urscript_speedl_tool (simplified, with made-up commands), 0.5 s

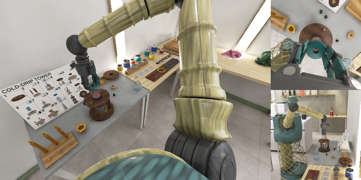R -257 403 476, 0 100 0, 47 0 88, 55. Camera 669, 0 68 73, 100 0 0

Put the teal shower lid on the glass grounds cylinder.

speedl(in_tool([-0.001, 0.003, 0.010, 0.00, 0.00, 0.00]), a=5)
rq_move(151)
